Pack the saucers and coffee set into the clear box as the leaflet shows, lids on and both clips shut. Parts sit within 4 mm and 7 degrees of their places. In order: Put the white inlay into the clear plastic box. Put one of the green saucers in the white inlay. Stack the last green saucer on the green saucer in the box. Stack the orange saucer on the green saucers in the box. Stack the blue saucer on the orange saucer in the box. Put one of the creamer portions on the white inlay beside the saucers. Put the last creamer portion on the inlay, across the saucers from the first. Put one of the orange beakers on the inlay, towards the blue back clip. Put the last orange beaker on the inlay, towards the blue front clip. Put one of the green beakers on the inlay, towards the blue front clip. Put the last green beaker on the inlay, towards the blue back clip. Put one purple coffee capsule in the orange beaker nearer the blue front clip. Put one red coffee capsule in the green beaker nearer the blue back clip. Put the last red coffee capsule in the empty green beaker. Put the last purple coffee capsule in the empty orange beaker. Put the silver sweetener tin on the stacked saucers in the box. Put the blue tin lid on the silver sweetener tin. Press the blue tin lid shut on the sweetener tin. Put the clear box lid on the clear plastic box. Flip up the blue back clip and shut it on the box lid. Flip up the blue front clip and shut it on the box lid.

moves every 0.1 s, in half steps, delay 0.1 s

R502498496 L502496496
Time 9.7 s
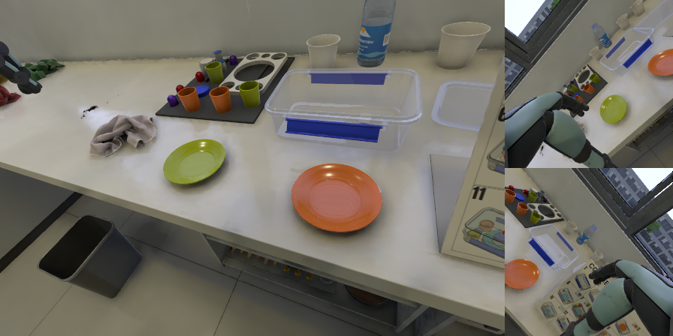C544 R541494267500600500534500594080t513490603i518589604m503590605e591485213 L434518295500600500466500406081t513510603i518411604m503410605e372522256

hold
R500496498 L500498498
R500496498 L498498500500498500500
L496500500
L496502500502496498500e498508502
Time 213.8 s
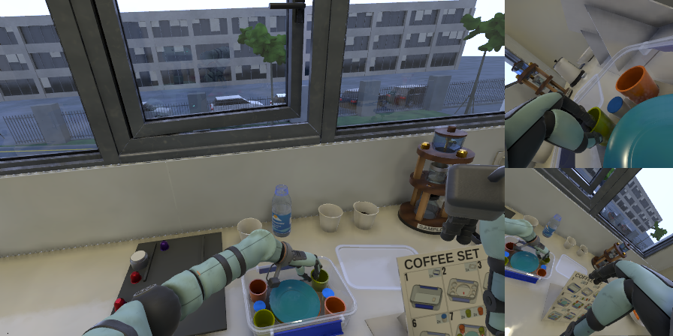C526 R545546287500600500538500593080t513490603i518589604m503590605e598497223 L534648370528596506406529485004t513470604i518454606m504452605e451599313

Lt500506500i500491500m500494500
Li500493500
hold
hold
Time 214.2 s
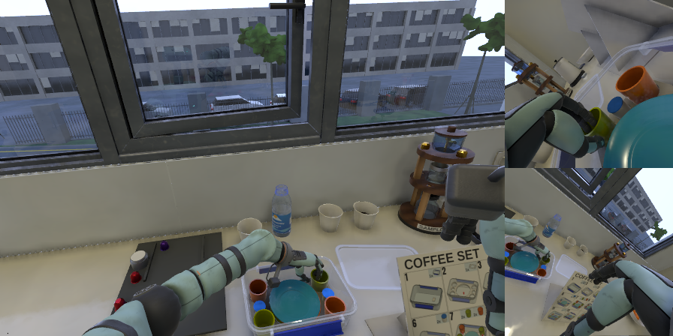C526 R545546287500600500538500593080t513490603i518589604m503590605e598497223 L534648370528596506406529485017t513475604i518445606m504446605e451599313

hold
L500492498
L500470498
L496446496e477474517
L476432493500498502500
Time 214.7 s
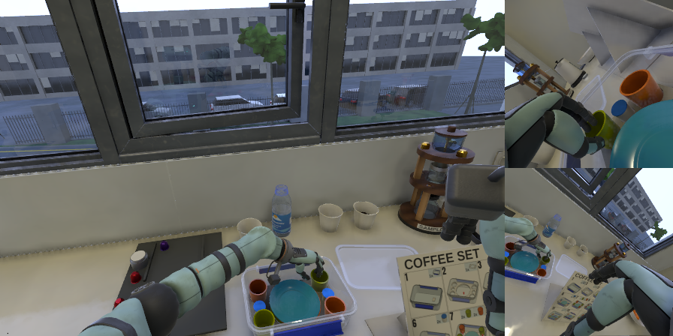C526 R545546287500600500538500593080t513490603i518589604m503590605e598497223 L534643370528596507406529485017t513476604i518445606m504446605e448596315

L450432490498496504500
L423452487498496504500
L405476484498496504500
L399486484496494506500
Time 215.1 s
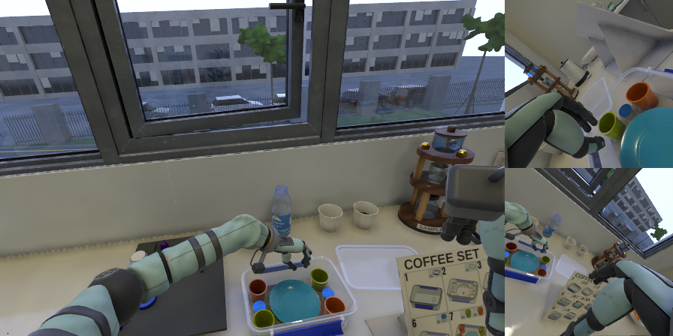C526 R545546287500600500538500593080t513490603i518589604m503590605e598497223 L519633367525597507405526481017t513476604i518445606m504446605e429591316

L397488484496494506500
L397488485496494506500
L397488485496494506500
L397488485496494506500
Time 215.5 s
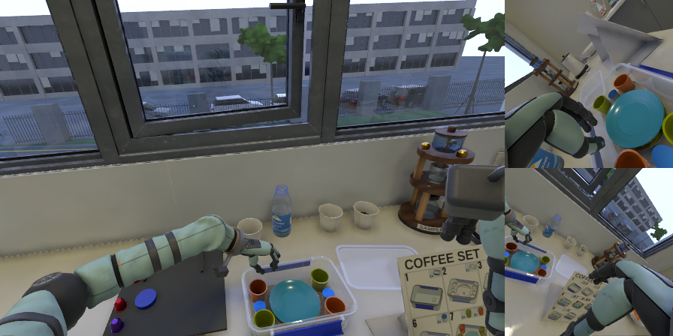C526 R545546287500600500538500593080t513490603i518589604m503590605e598497223 L497631363520598506405521476017t513476604i518445606m504446605e410587311

L397488484498494506500
L397492484498494506500
L397496485496494508500
L399502484496494508500
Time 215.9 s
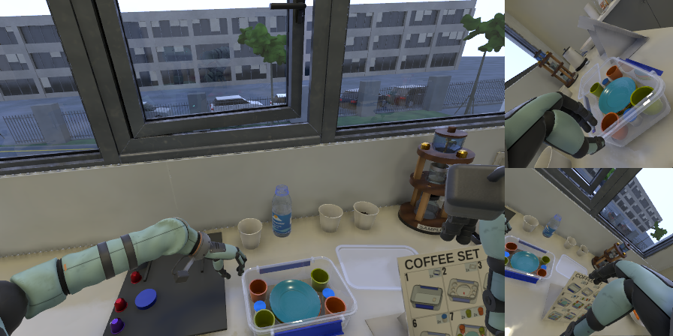C526 R545546288500600500538500593080t513490603i518589604m503590605e598497223 L475630359515599505406516471017t513476604i518445606m504446605e394580302

L399504484498494506500
L399508484498494506500e452462460
L399514484496494506500
L401518484496494506500
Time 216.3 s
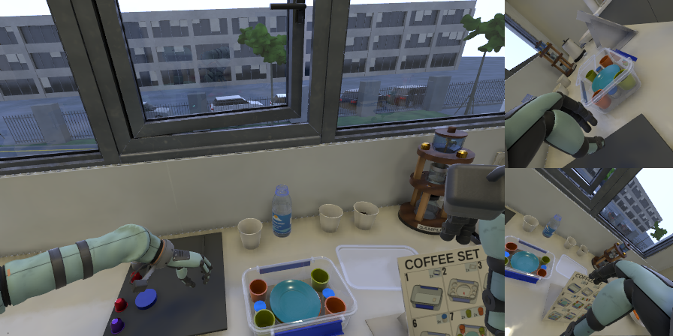C526 R545546288500600500538500593080t513490603i518589604m503590605e599497223 L452632355511599504407512466017t513476604i518445606m504446605e383572292

L403520484498494508500
L403520484498494508500
L403520484498494506500
L403520484498494506500
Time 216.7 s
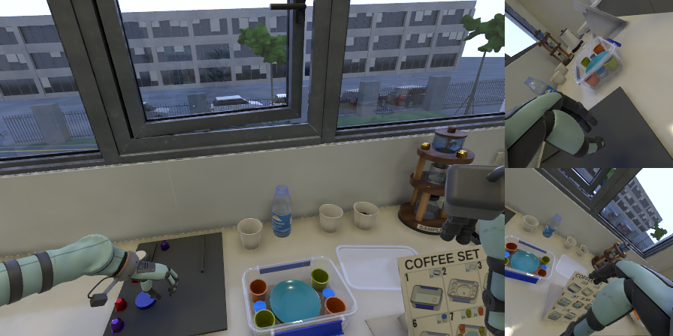C526 R545547288500600500538500593080t513490603i518589604m503590605e599497223 L430637351506600503408507461017t513476604i518445606m504446605e377567283

L403522484498494508500
L403522484498494508500
L409520484498494506500
L425514487498496506500e489518474
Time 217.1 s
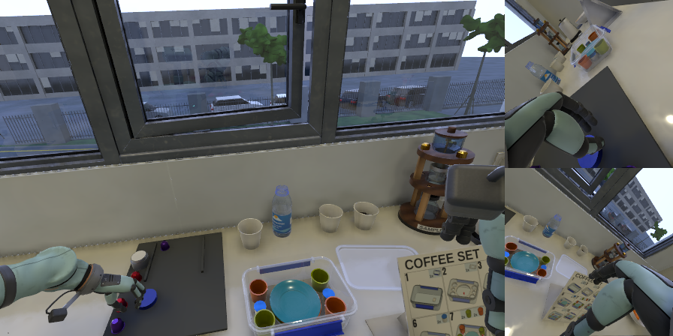C526 R545547288500600500538500593080t513490603i518589604m503590605e599497224 L409643347502600501410502457017t513476604i518445606m504446605e373566276

L446510490498498506500e493528480
L472504493e495518486
hold
hold
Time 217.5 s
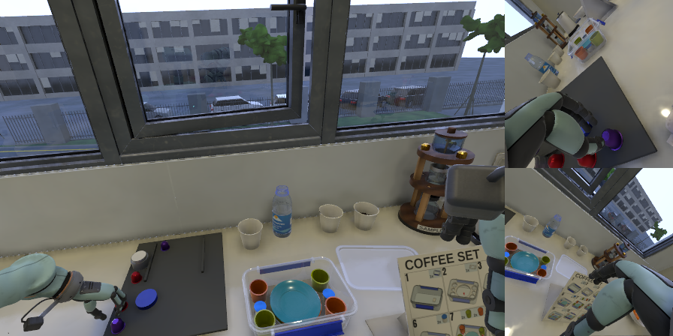C526 R545546287500600500538500593080t513490603i518589604m503590605e599497223 L402644346500600500410500456017t513476604i518445606m504446605e372569273

hold
L502498496500498500500
L500498496
L500496498500500500500t500506500i500495500m500494500
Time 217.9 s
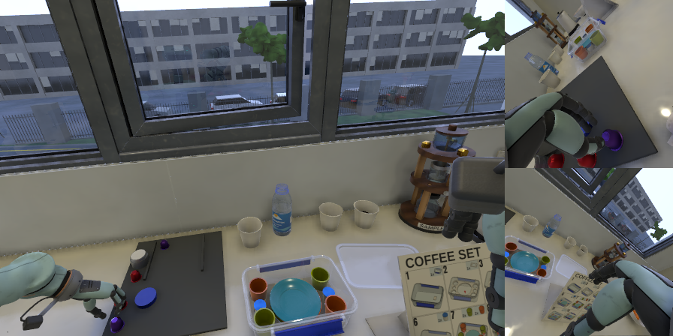C526 R545546287500600500538500593080t513490603i518589604m503590605e599497223 L402644346500600500410500455017t513476604i518445606m504446605e372568272

Lt500509500i500491500m500491500
Lm500492500
Lt500505500
hold
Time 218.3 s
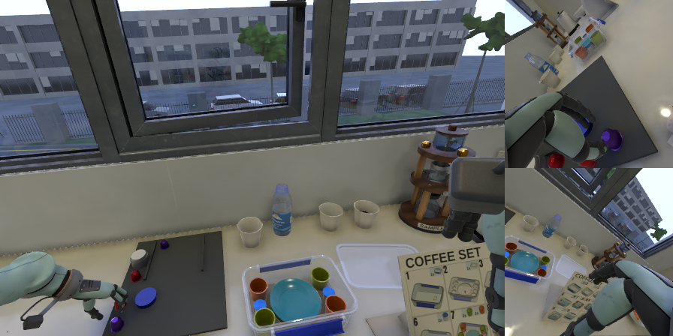C526 R545546287500600500538500593080t513490603i518589604m503590605e599497223 L402644346500600500410500456035t512484604i518437606m504437605e372568273

hold
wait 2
L502504498
L500520498
L500528498
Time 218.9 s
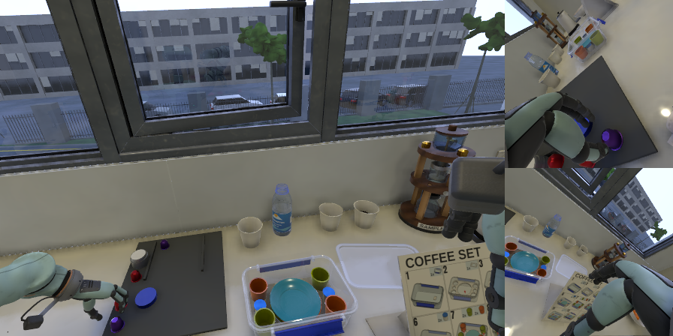C526 R545546287500600500538500593080t513490603i518589604m503590605e599497223 L402645346500600500410500456036t512485604i518436606m504437605e372571273

L500526498500500498500
L500524496
L502520496
L502514498
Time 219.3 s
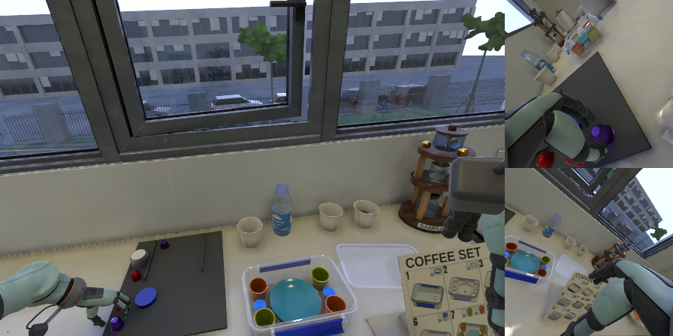C526 R545546287500600500538500593080t513490603i518589604m503590605e599497223 L401652346501600500410500456036t512485604i518436606m504437605e373576273

hold
hold
hold
Lt500495500i500506500m500505500
hold
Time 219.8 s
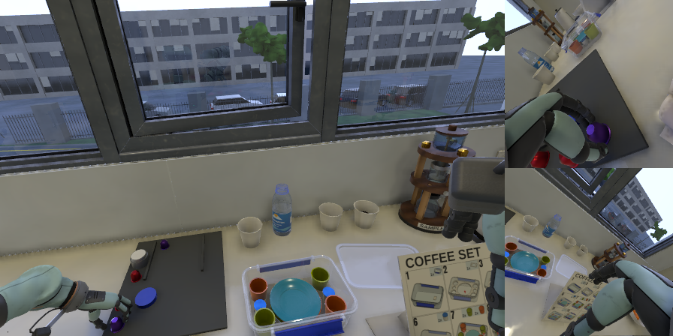C526 R545546287500600500538500593080t513490603i518589604m503590605e599497223 L402653346500600500410500456034t512484604i518438606m504438605e374577273

Lt500495500i500506500
Lt500496500i500506500m500505500
Lt500496500i500506500
Lt500501500i500501499m500505500
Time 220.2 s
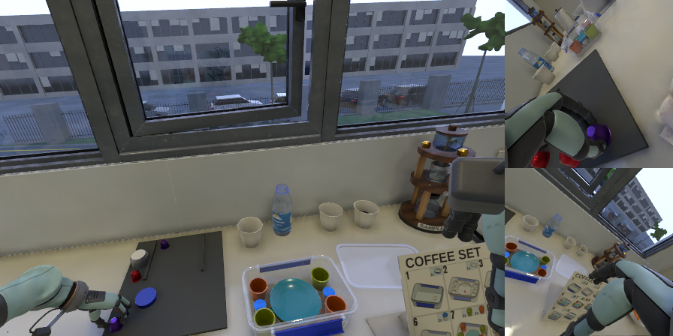C526 R545546287500600500538500593080t513490603i518589604m503590605e599497223 L402653346500600500410500456023t512480605i518444606m504444605e374577273

Lm500505500
Lt500497499i499505499m500500499
Lt501491498i499507499m500500499
Lt501493499i500505500m500499500
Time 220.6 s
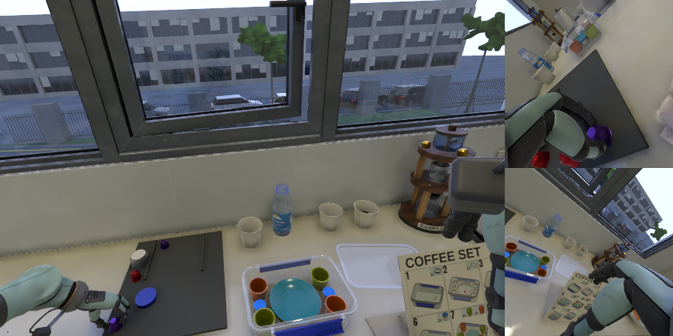C526 R545546287500600500538500593080t513490603i518589604m503590605e599497223 L402653346500600500410500456023t512480604i518446605m503445605e374577273

L502482498
L504458498t501493499i500505499
L524442501500496502500m500501499
L558442507500490502500i499506498e503442520
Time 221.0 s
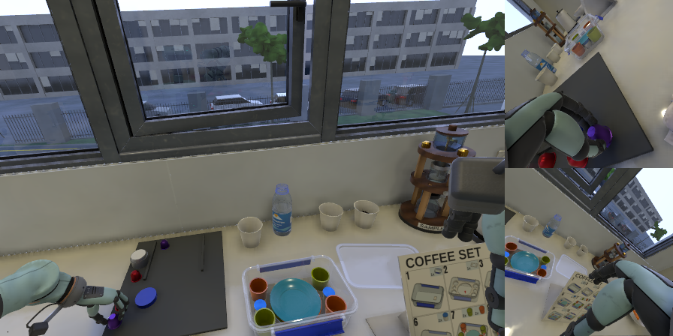C526 R545546287500600500538500593080t513490603i518589604m503590605e599497223 L404646346500600500411500454022t513479604i518445606m503445605e373571273

L585448512500484500500i499507498
L595456516502482500500t501492499m500501500
L599466516502482500500
L599464518500482498500
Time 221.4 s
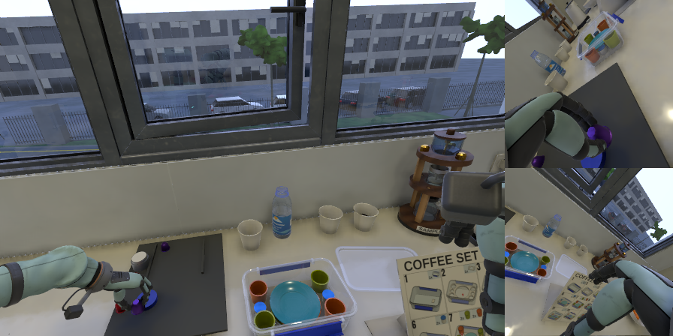C526 R546547288500600500538500593080t513490603i518589604m503590605e599497224 L424639352499600500418499443022t512479605i518445606m503445605e376562282

L599464516500482498500i500507498
L599464516500482498500
L599464516500482498500
L599466516500482500500
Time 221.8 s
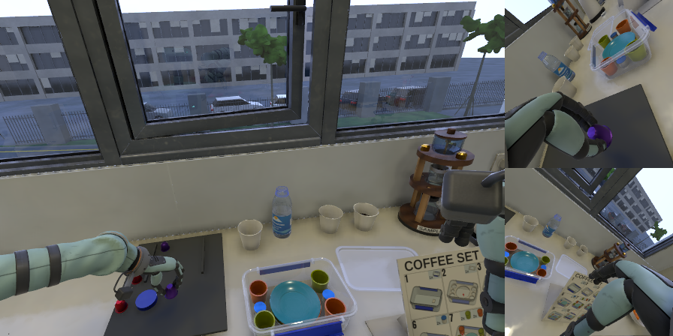C526 R545547288500600500538500593080t513490603i518589604m503590605e599497224 L445632356499600500426499433022t512479605i518445606m503445605e381564290

L587468514502484500500
L568474509502486498500
L542482504
L518490499500496500500
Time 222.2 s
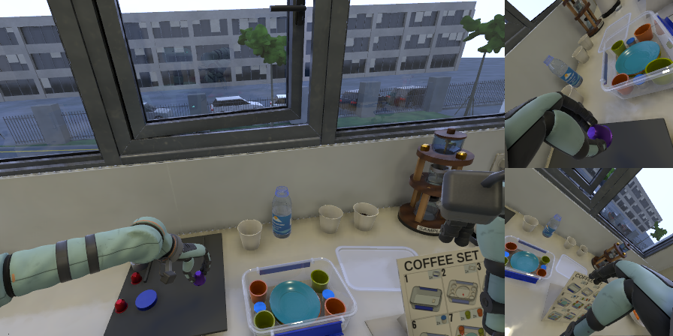C526 R545547288500600500538500593080t513490603i518589604m503590605e598497224 L460627360500600500433500426022t512479605i518445606m503445605e387570298

hold
hold
hold
hold
hold
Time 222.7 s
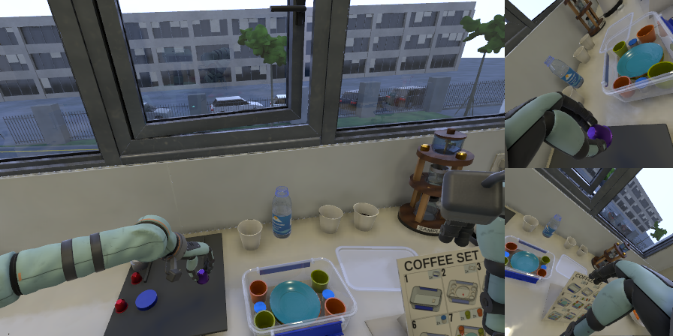C526 R545547288500600500538500593080t513490603i518589604m503590605e599497224 L460627360499600500433500426022t512479605i518445606m503445605e388570298

L502498498
hold
hold
hold
Le500520498
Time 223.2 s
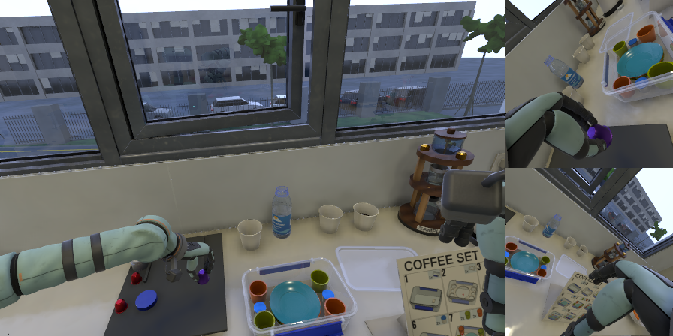C526 R545547288500600500538500593080t513490603i518589604m503590605e599497224 L461627360499600500433500426022t512479605i518445606m503445605e388571298

Le500544492
Le506562490
Le509572486
Le517578485
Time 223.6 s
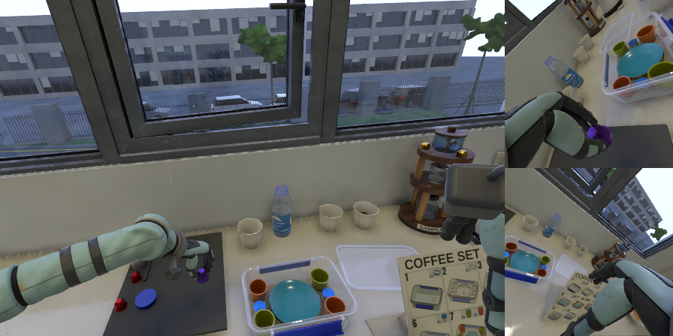C526 R545546288500600500538500593080t513490603i518589604m503590605e598497223 L460626360500600500433500426022t512479605i518446606m503445605e388582295

Le523578485
Le520554489
hold
hold
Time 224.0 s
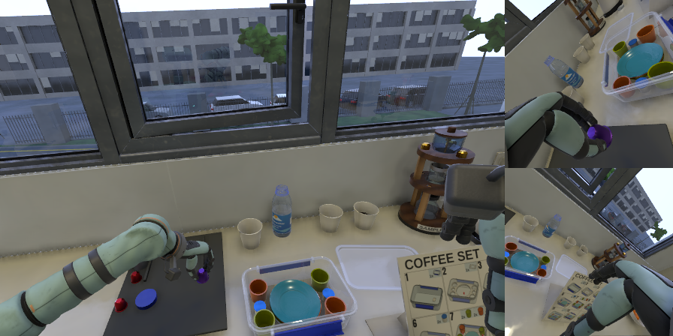C526 R545546288500600500538500593080t513490603i518589604m503590605e598497223 L460626360500600500433500426022t512479605i518446606m503445605e392593293

hold
B499496500
B495486500
B489472500
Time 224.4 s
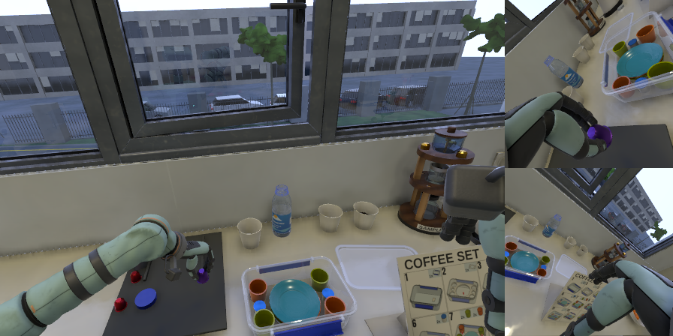C526 R546546287501600499538500593080t513490603i518589604m503590605e600497222 L461627359500600500433500426022t512479605i518446606m503445605e393593292

B484459500
B481451500
B480449500
L500498498 B482454501
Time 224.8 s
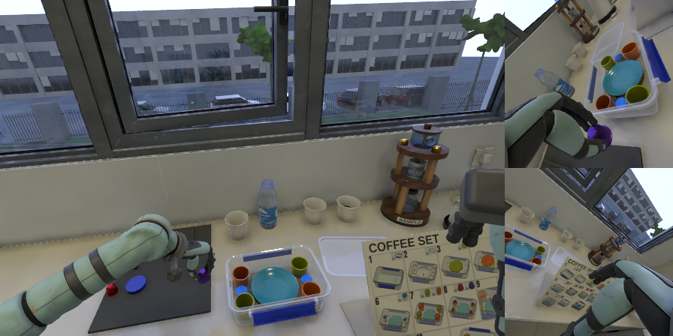C526 R546546287500600500538500593080t513490603i518589604m503590605e598497223 L461626360499600501433500426022t512479605i518446606m503445605e391593294

B485462501
B490475500
hold
hold
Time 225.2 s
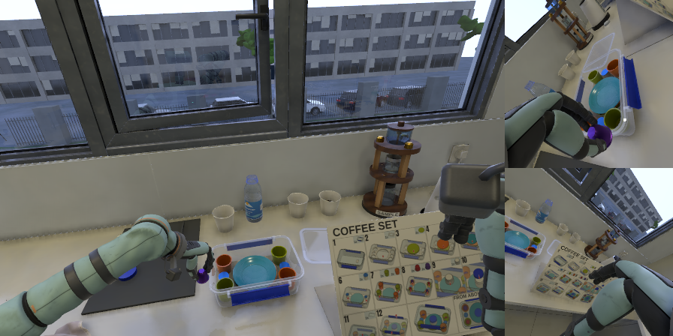C525 R545547289500600500538500593080t513490603i518589604m503590605e596497226 L459626361499600501433500426022t512479605i518446606m503445605e390593295

hold
hold
hold
hold
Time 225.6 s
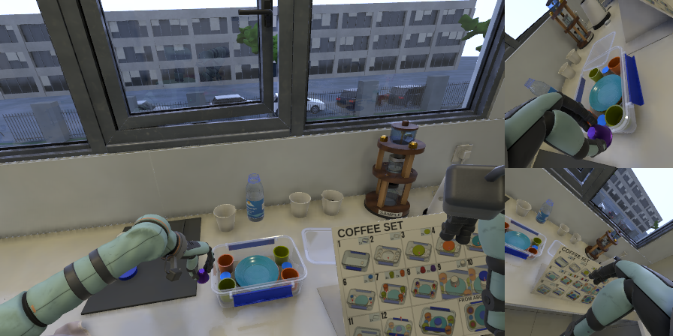C526 R545546288500600500538500593080t513490603i518589604m503590605e599497223 L461627359500600500433500426022t512479605i518446606m503445605e392593292

hold
hold
hold
hold
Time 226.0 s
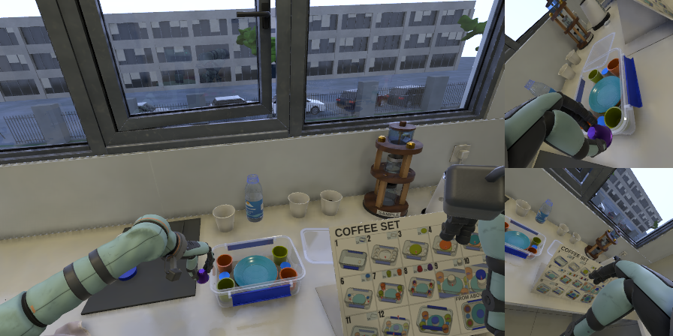C526 R545547288500600500538500593080t513490603i518589604m503590605e598497224 L460626360499600500433500426022t512479605i518446606m503445605e391593293

L526498503500496500500
L556500508500490500500
L583502512500484500500
L599504516502482500500
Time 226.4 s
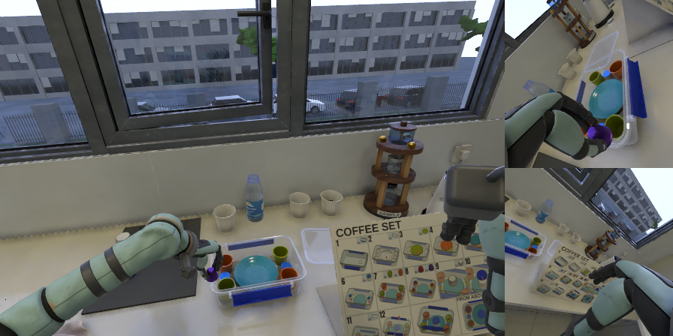C526 R545546288500600500538500593080t513490603i518589604m503590605e599497224 L471627362500600499439499421022t512479605i518446606m503445605e400596299

L605506517502482500500
L605504517500482500500
L603504516500480500500
L603504516502480498500
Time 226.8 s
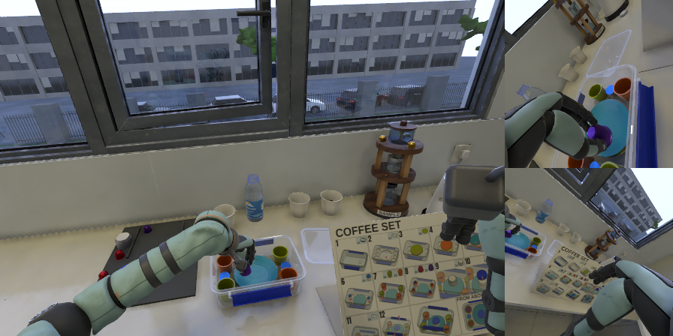C526 R545547288500600500538500593080t513490603i518589604m503590605e598497223 L493629367499600499451499413022t512479605i518446606m503445605e420600309

L605504517502482498500
L599504516502482500500
L581504512502484500500
L558502507502488498500
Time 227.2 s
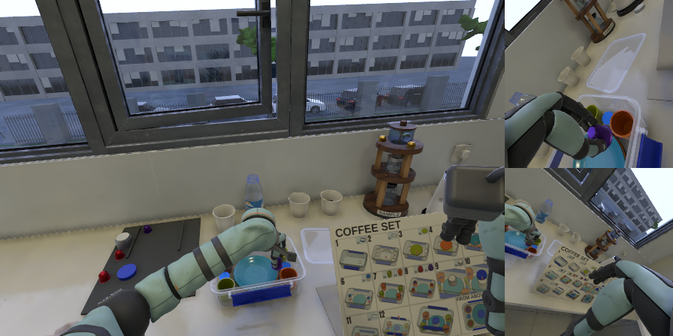C526 R545547288500600500538500593080t513490603i518589604m503590605e598497223 L514631372499600499463499407022t512479605i518446606m503445605e442600313

L530498503
hold
L498498498
hold
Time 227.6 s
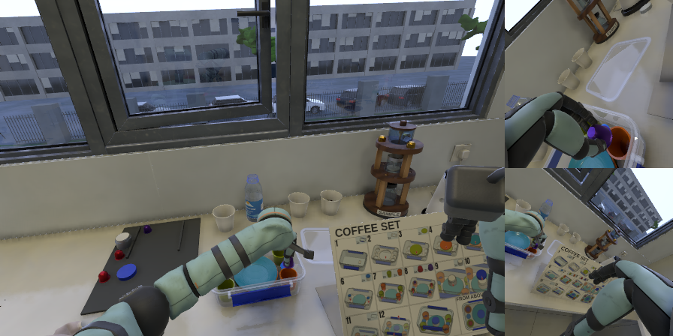C526 R545546287500600500538500593080t513490603i518589604m503590605e598497223 L518631373500600500465500406022t512479605i518446606m503445605e446599314

hold
hold
L500520500502500502500
L502540500504502504500
L502542498
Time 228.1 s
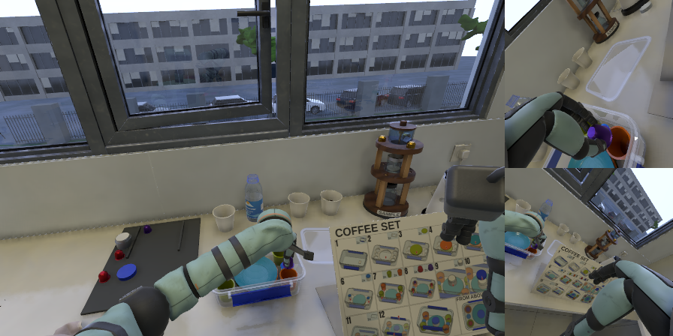C526 R545547288500600500538500593080t513490603i518589604m503590605e598497223 L518635374499600501465500406022t512479605i518446606m503445605e447601313

L500536496502500500500
L500530498
L498526498
L498514498
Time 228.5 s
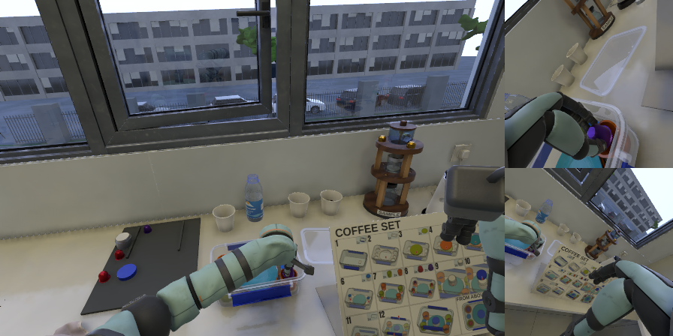C526 R545546287500600500538500593080t513490603i518589604m503590605e598497223 L518643374498600502464501407022t512479605i518446606m503445605e447603311

L500502498
hold
hold
Lt500494499i500506499m500500501
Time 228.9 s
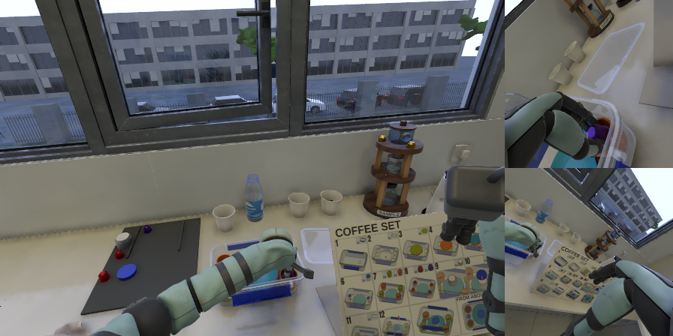C526 R545547287500600500538500593080t513490603i518589604m503590605e598497223 L518645374498600502464502407022t512479605i518446606m503445605e447604311

Lt500498500i500502500m500500501
Lt500501500i500499500m500499500
Lt500501500m500499499
Lt501502499i500498499m500498499
